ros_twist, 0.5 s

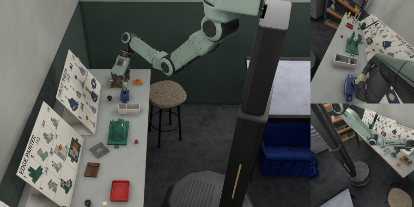R 605 -165 97, -1 -1 -100, 17 99 -1, 10, tips 22 35 128, 24 76 130, 8 52 78, -14 49 71. Base. Camera -103 1222 1313, 26 -70 -66, -94 -34 -1

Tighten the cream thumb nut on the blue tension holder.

twist: {linear: {x: -0.003, y: -0.007, z: 0.000}, angular: {x: 0.00, y: 0.00, z: -1.64}}
gripper: {position: 0.000}
thumb: {thumb_x: 0.000, thumb_y: 0.000, thumb_z: 0.000}
index: {index_x: 0.000, index_y: 0.000, index_z: 0.000}
middle: {middle_x: 0.000, middle_y: 0.002, middle_z: -0.003}
ring: {ring_x: 0.000, ring_y: 0.005, ring_z: -0.005}
cmd_vel: {linear: {x: 0.000, y: 0.000}, angular: {z: 0.000}}
